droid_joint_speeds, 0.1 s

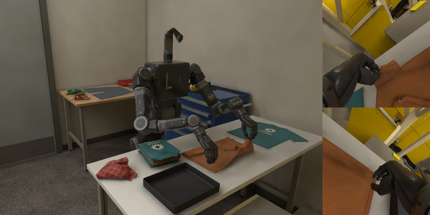R joints 34 21 -40 92 11 -72 40, 557 -133 847, 9 0 -100, 100 0 9, 14, tips 15 32 124, 21 61 125, 4 61 125, -12 62 122, -27 64 109. L joints 33 17 -26 95 10 -77 27, 575 166 905, 13 0 -99, -99 0 -13, 0, tips 16 -43 122, 20 -57 125, 4 -55 124, -12 -51 122, -28 -54 109. Torso joints 342. Base. Camera 1323 -1035 1482, -77 57 -29, 59 81 2

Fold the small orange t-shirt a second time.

[0.12, -0.06, 0.03, -0.20, 0.16, -0.03, -0.09, 0.77, 0.000, -0.031, 0.000, 0.000, 0.038, 0.000, 0.000, 0.046, 0.000, 0.000, 0.040, 0.000, 0.000, 0.039, 0.000, 0.00, 0.00, 0.00, 0.00, 0.00, 0.00, 0.00, 1.00, 0.000, 0.000, 0.000, 0.000, 0.000, 0.000, 0.000, 0.000, 0.000, 0.000, 0.000, 0.000, 0.000, 0.000, 0.000, 0.000, 0.000, 0.000, 0.00]
